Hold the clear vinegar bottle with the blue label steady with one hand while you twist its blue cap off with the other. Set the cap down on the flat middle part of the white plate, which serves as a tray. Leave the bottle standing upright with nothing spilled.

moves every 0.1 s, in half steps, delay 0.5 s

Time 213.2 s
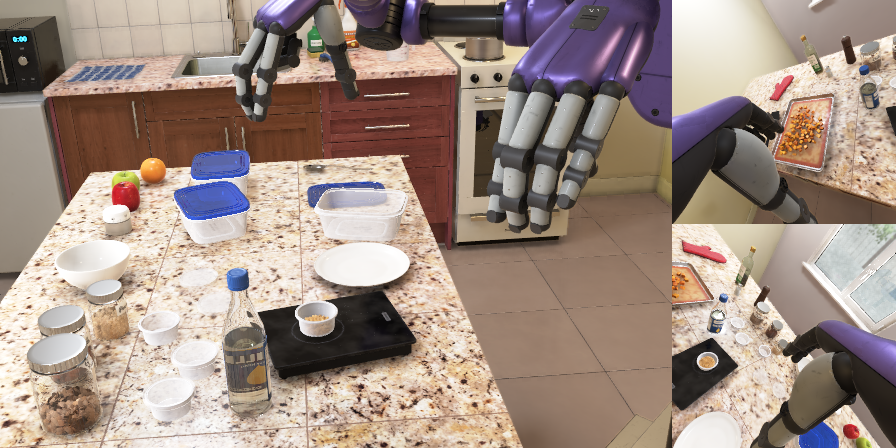C524 R480590592502600499414502449168t526481716i541682718m511683719r483570616l463568604e526576718 L562590473500600500570500572168t526519716i537318718m507317719r478316713l451319680e692547442

hold
hold
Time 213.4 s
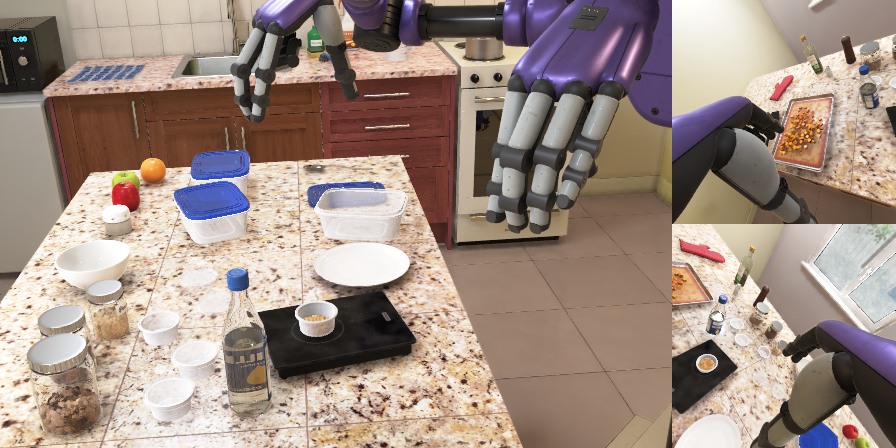C524 R479589589502600500413502450168t526481716i541682718m511683719r483570616l463568604e524576714 L562590473500600500570500572168t526519716i537318718m507317719r478316713l451319680e692547442

hold
hold
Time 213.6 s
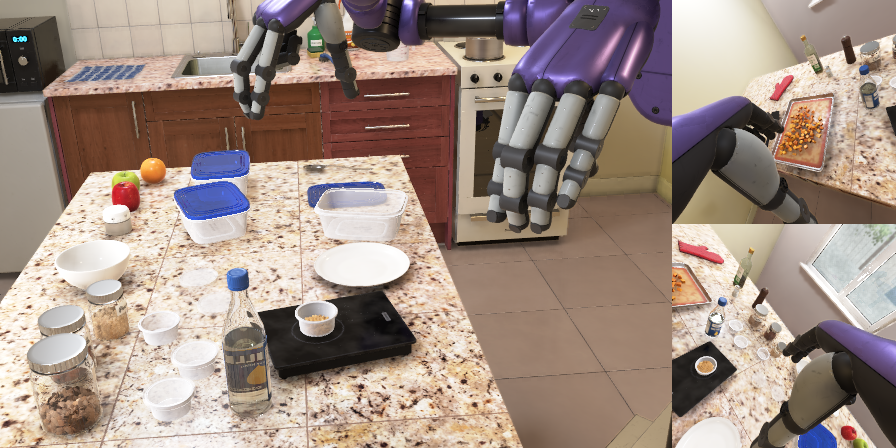C524 R480588587500600500413500450168t526481716i541682718m511683719r483570616l463568604e523575712 L562590473500600500570500572168t526519716i537318718m507317719r478316713l451319680e692547442

hold
R504496505
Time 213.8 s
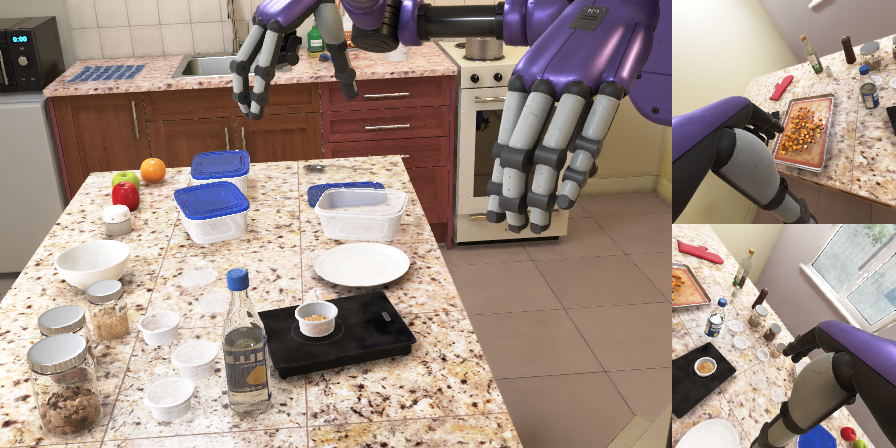C524 R479588587500600500413500450168t526481716i541682718m511683719r483570616l463568604e523575711 L562590473500600500570500572168t526519716i537318718m507317719r478316713l451319680e692547442

hold
hold
